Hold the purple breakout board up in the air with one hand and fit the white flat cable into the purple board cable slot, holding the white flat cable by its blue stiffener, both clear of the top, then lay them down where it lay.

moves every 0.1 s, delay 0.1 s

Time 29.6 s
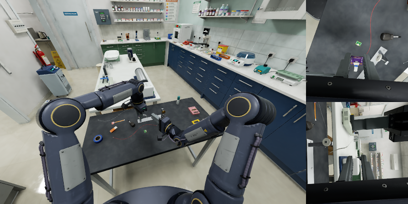C540 R501625366433507574495400505016e571553302 L477628364501600501435500576025e436554298

R528493515493500494500 L454502507500504501500
R527494514494501494500 L454501507500504501500
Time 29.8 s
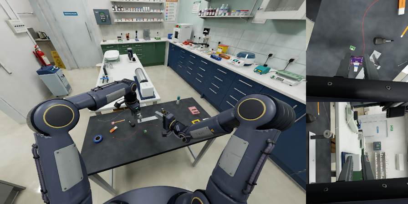C540 R505624369433511574492401508016e575550296 L469628365501600500437500578025e431554297

R525495513495501495500 L454501507500505501500
R519495509496500496500 L454501506500505500500
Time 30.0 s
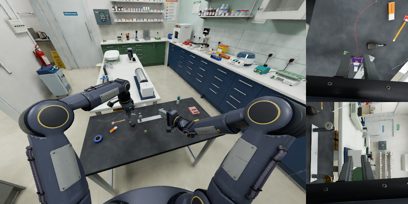C540 R513623373435520573487402514016e577548291 L457629367501600500440500580025e427554296

R513496506497500497500 L454501506500504500500
R506498503 L455501506500504500500
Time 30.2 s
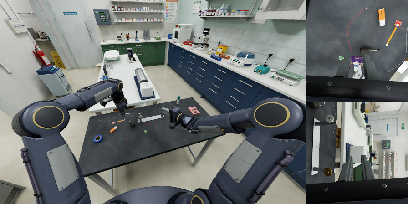C540 R518622375435524572484403518016e578547288 L447629369501600500443500582025e424555295

L455502507500504501500
R500499499 L456502507500504501500
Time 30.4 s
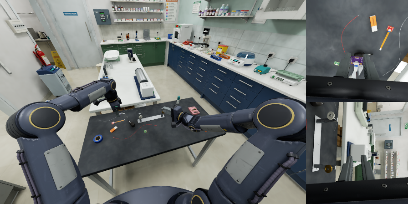C540 R519622376436526572482403519016e578547288 L440629370501600500445500583025e420556295

L456502506501504500500
L456505506501505500500
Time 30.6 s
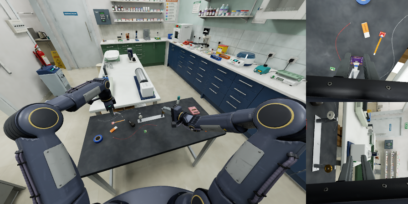C540 R519622376436526572482403519016e578547287 L428630372500600500448500586025e418558295

L457510506500505500500
L461520506500505501500
